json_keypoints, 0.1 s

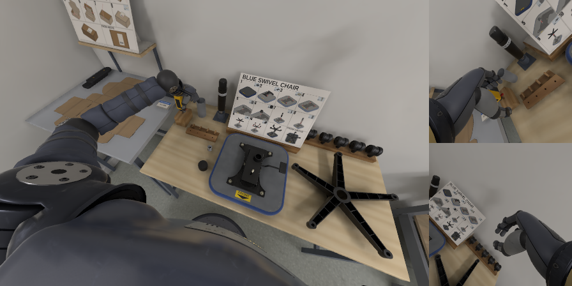R 510 -385 533, 32 11 -94, 88 32 34, 17, tips 15 31 124, 23 62 125, 6 63 125, -10 40 66, -21 39 60. L 578 336 242, 2 17 -98, -99 13 0, 64, tips 15 -7 124, 21 -87 125, 4 -87 125, -12 -87 122, -27 -85 110. Base. Head 21 57. Camera 116 25 729, 51 20 -84, 36 -93 0
{"right": {"points": [471.0, -398.5, 645.6, 493.6, -390.7, 526.6, 525.9, -379.0, 539.2], "thumb": [14.9, 31.1, 124.2], "index": [23.4, 62.3, 125.1], "middle": [6.4, 63.0, 125.3], "ring": [-9.8, 40.1, 66.2], "little": [-21.5, 39.1, 59.7]}, "left": {"points": [575.5, 315.7, 360.5, 536.6, 341.7, 242.2, 620.3, 330.8, 242.4], "thumb": [15.2, -7.4, 124.4], "index": [21.3, -86.7, 125.4], "middle": [4.1, -86.8, 125.2], "ring": [-12.3, -86.8, 121.5], "little": [-27.1, -85.3, 110.3]}, "base": [0.0, 0.0, 0.000], "head": [0.365, 0.990]}

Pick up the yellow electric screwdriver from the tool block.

{"right": {"points": [471.4, -398.6, 645.7, 493.6, -390.8, 526.6, 526.2, -379.0, 539.2], "thumb": [14.9, 30.8, 124.3], "index": [23.4, 62.1, 125.1], "middle": [6.4, 62.6, 125.3], "ring": [-9.8, 40.0, 66.2], "little": [-21.3, 39.1, 59.8]}, "left": {"points": [606.1, 354.3, 373.9, 568.2, 383.0, 255.9, 652.2, 372.1, 256.7], "thumb": [15.2, -7.5, 124.4], "index": [21.3, -86.5, 125.4], "middle": [4.1, -86.6, 125.1], "ring": [-12.4, -86.6, 121.5], "little": [-28.0, -88.8, 108.8]}, "head": [0.362, 0.989]}
